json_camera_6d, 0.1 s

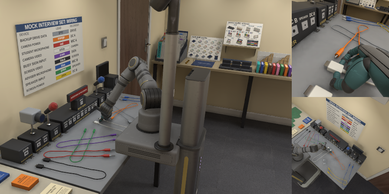R -282 154 1809, -51 67 55, 50 -29 82, 7, tips 15 24 91, 16 52 92, 6 36 56. Base. Camera 806, 4 -93 -36
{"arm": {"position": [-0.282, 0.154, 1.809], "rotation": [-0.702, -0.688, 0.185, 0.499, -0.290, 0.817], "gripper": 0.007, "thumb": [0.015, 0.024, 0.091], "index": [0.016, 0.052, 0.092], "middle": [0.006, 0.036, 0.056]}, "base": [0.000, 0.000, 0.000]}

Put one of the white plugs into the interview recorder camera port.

{"arm": {"position": [-0.282, 0.153, 1.808], "rotation": [-0.702, -0.688, 0.185, 0.499, -0.290, 0.817], "gripper": 0.000, "thumb": [0.015, 0.032, 0.087], "index": [0.016, 0.044, 0.088], "middle": [0.006, 0.036, 0.053]}, "base": [0.000, 0.000, 0.000]}
